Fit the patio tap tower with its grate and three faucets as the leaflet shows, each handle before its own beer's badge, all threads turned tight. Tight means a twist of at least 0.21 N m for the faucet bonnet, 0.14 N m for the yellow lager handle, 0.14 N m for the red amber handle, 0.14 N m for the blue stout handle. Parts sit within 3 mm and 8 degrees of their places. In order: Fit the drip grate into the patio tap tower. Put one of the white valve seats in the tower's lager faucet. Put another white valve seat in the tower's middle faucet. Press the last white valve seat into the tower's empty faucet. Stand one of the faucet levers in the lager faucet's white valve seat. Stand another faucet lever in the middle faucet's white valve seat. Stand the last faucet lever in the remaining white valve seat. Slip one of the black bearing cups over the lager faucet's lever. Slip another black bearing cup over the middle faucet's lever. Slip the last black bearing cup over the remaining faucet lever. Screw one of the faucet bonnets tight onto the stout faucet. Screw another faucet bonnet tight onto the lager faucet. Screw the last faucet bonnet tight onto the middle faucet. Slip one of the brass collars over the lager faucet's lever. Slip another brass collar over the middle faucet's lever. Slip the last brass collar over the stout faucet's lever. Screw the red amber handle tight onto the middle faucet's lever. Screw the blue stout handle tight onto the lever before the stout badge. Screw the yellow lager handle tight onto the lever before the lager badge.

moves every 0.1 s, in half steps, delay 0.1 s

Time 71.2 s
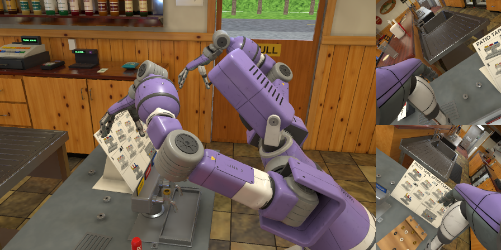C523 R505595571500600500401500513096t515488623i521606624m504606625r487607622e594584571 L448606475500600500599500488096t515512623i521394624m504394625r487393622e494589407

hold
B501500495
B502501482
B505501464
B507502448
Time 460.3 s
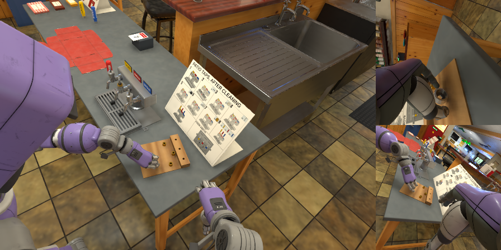C549 R528657310497598518485482597096t515488623i521606624m504606625r488607622e512647217 L484708380543578546426500568028t515483624i515424625m506457574r490460566e374675373

L506496507469500530500
L506498507468500528500
L505498505468500528500
L505496505471500529500
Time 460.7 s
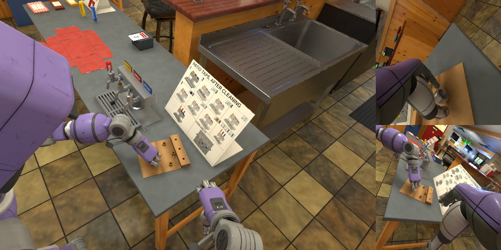C549 R528657310497598518485482597096t515488623i521606624m504606625r488607622e512647217 L484708381526593528426500568028t515483624i515424625m507457574r490460566e384672378

L506496507471500529500
L506498507470500527500
L504500505468500528500
L505500505470500527500
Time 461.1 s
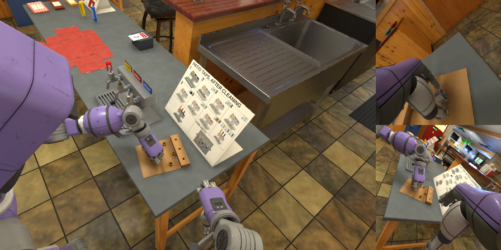C549 R528657310497598518485482597096t515488623i521606624m504606625r488607622e512647217 L485708381509599510426500568028t515483624i515424625m507457574r490460566e395668381

L506500507471500529500
L506502507471500529500
L506502507471500529500
L506502507471500529500
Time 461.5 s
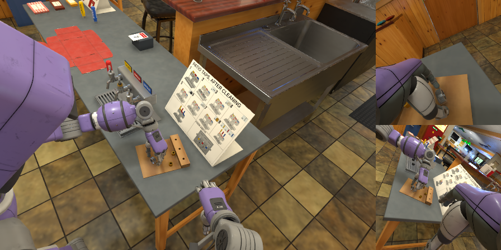C549 R528657310497598518485482597096t515488623i521606624m504606625r488607622e512647217 L485708381487598485427500568028t515483624i515424625m507457574r490460566e408664381

L505502505472500527500
L503502503477500521500
L501502504485500514500
hold
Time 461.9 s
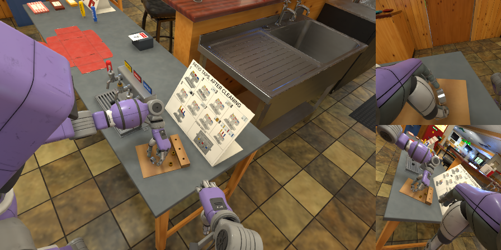C549 R528657310497598518485482597096t515488623i521606624m504606625r488607622e512647217 L485708381470589467427501568028t515483624i515424625m507457574r490460566e422657380

hold
hold
L500502500t500495500i500505500
hold
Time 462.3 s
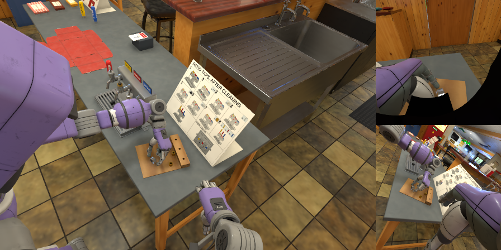C549 R528657310497598518485482597096t515488623i521606624m504606625r488607622e512647217 L485708382467588464427500568028t515483624i515424625m507457574r490460566e425655379

L500502500t500495500i500505500
Lt500496500i500504500
Lt500496500i500504500
Lt500496500i500504500
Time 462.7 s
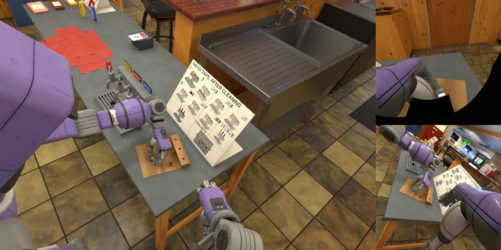C549 R528657310497598518485482597096t515488623i521606624m504606625r488607622e512647217 L485708382467588465427500568018t515477624i515430625m507457574r490460566e425656379

Lt500496500i500505500
Lt501500500i500501500
Lt501494498i501507498m500500499r500500499
Lt501487497i502513497m500500497r500500497
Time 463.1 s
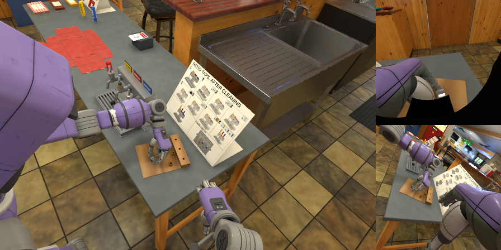C549 R528657310497598518485482597096t515488623i521606624m504606625r488607622e512647217 L485708382467588465427500568016t515475625i515431626m507457574r490460566e425656379

Lt501483495i502516495
Lm500500497r500500497
Lt501483495i502516495m500500497r500500497
Lt501483496m500500497r500500497
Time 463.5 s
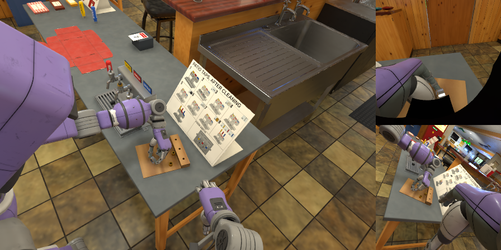C549 R528657310497598518485482597096t515488623i521606624m504606625r488607622e512647217 L485708382467588465427500568014t515473624i515433625m507457571r490460563e425656379

L500498500m500500497r500500497
L500496500
L500494500m500500497r500499497
L500494500
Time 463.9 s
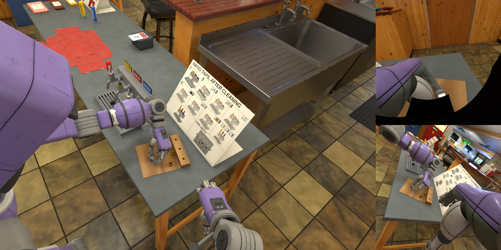C549 R528657310497598518485482597096t515488623i521606624m504606625r488607622e512647217 L485708382467588465427500568014t515473624i515433625m507457567r490459559e425656379

Lm500500497r500499498
hold
Lm500499498r500499499
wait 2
L500498500501500498500
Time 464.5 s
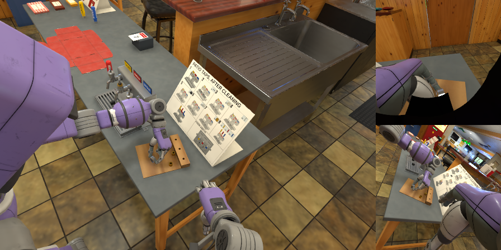C549 R528657310497598518485482597096t515488623i521606624m504606625r488607622e512647217 L485707382467588465427500568014t515473624i515433625m507456563r490458556e425656379

L498498499507500494500
L497498497513500488500
L495498497518500483500
L495496497523500479500
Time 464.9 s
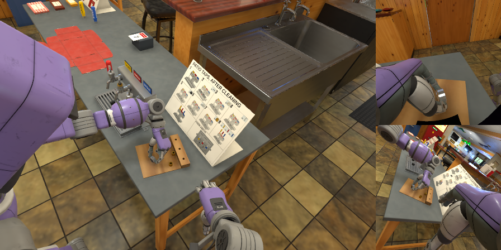C549 R528657310497598518485482597096t515488623i521606624m504606625r488607622e512647217 L485707382470590467427500568014t515473624i515433625m507456563r490458556e420658380

L495496495526500476500
L496496493528500473500
L496498493526500474500
L495500495526500474500
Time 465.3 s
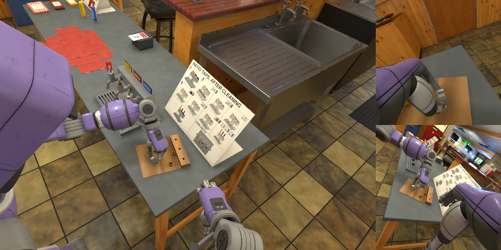C549 R528657310497598518485482597096t515488623i521606624m504606625r488607622e512647217 L485706381486598486427499568014t515473624i515433625m507456563r490458556e408664381

L495500495526500474500
L495500495526500474500
L495502495528500473500
L495502495528500473500
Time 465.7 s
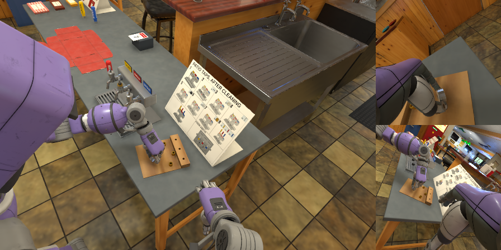C549 R528657310497598518485482597096t515488623i521606624m504606625r488607622e512647217 L484706381505600505427500568014t515473624i515433625m507456563r490458556e396668381

L496502493528500473500
L496504495526500476500
L496506495526500476500
L495506495528500473500
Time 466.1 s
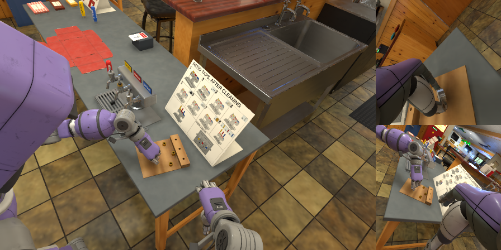C549 R528657310497598518485482597096t515488623i521606624m504606625r488607622e512647217 L484707381523594524426500568014t515473624i515433625m507456563r490458556e386671379

L494506493528500473500
L495506495528500473500
L496508495528500473500
L496508495528500473500
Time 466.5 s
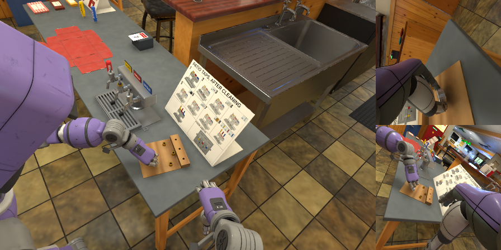C549 R528657310497598518485482597096t515488623i521606624m504606625r488607622e512647217 L484707380539582542426500568014t515473624i515433625m507456563r490458556e376674375

L496510495528500473500
L497510497528500473500
L497510497526500476500
L497508497522500481500
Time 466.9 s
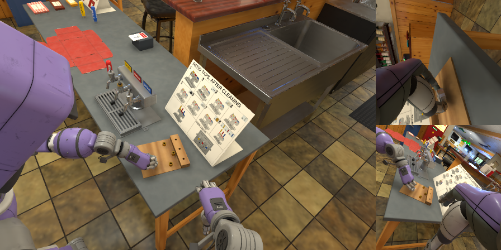C549 R528657310497598518485482597096t515488623i521606624m504606625r488607622e512647217 L484708380552564556426501568014t515473624i515433625m507456563r490458556e368677368

L497506497517500487500
L499504498
L500508500
L501506502
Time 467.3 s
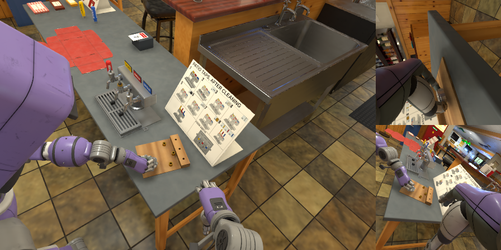C549 R528657310497598518485482597096t515488623i521606624m504606625r488607622e512647217 L483709380558551563427500568014t515473624i515433625m507456563r490458556e365680363

L500506500
hold
hold
hold
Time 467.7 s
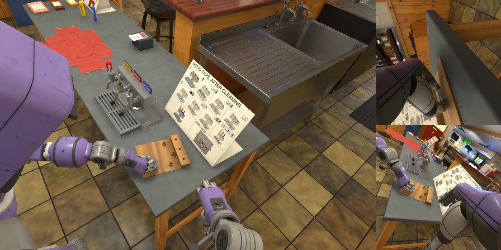C549 R528657310497598518485482597096t515488623i521606624m504606625r488607622e512647217 L484710380558551563427500568014t515473624i515433625m507456563r490458556e365680362

Lt500491498i501508498
Lt501500500i500501500
Lt500501500i500499500
Lt500502500i500499500
Lt500502500i500498500
L500496500498500501500t500502500i500498500
L501476502490500509500t500508500i500492500m500501504r500501504
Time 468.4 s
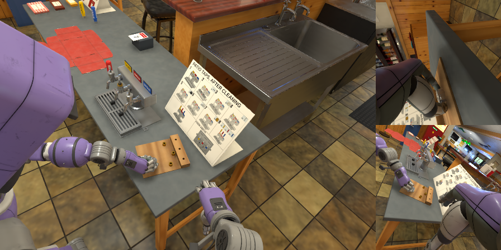C549 R528657310497598518485482597096t515488623i521606624m504606625r488607622e512647217 L484710380558552563426500568019t515476624i515430625m507456563r490458556e365680362

L503456503478500519500t500509500i500491500m500501507r500502506
L505456505465500531500m500501507r500502506
L506466507456500542500m499500506r500501505
L507472509450500545500m499500504r500500504
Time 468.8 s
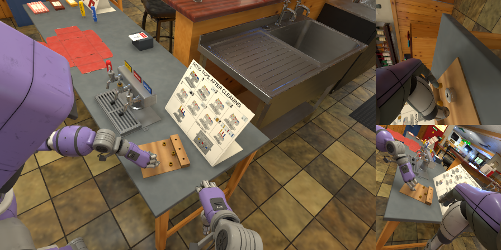C549 R528657310497598518485482597096t515488623i521606624m504606625r488607622e512647217 L484704380551566555426501568030t515484624i515422625m507457569r490460562e369676370

L507472509449500548500
L508472508449500548500m500499502
L508474508448502546500
L508476508454500542500
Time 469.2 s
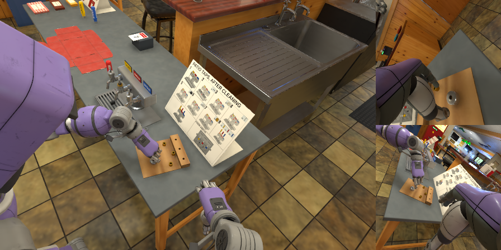C549 R528657310497598518485482597096t515488623i521606624m504606625r488607622e512647217 L484699381521595523426500568032t515485624i515421625m506456574r490460566e385668381

L508480506460500536500
L505488503475500523500
hold
hold
